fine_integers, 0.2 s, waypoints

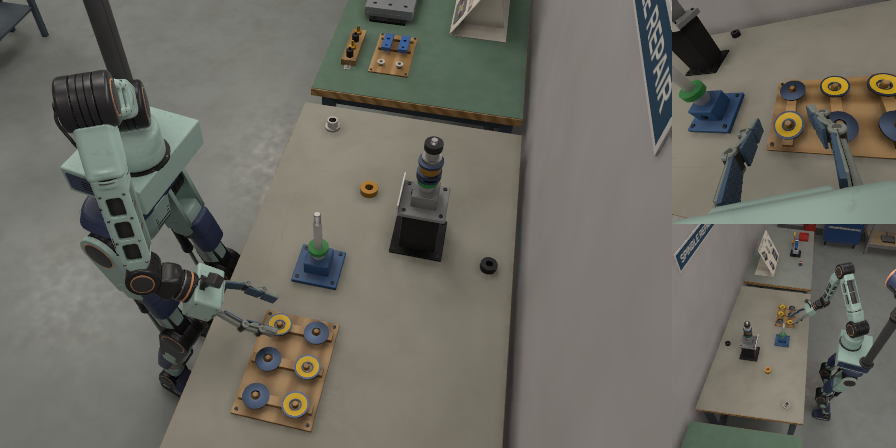R 463 -215 930, 73 33 -59, 42 -91 0, 72. Base. Camera 856 -799 2061, -24 59 -77, 93 37 0
46324,-21508,92973,-25851,-5653,-13105,7210,0,0,0

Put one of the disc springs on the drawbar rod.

46334,-21810,92916,-25933,-5516,-13154,7210,2,-20,0
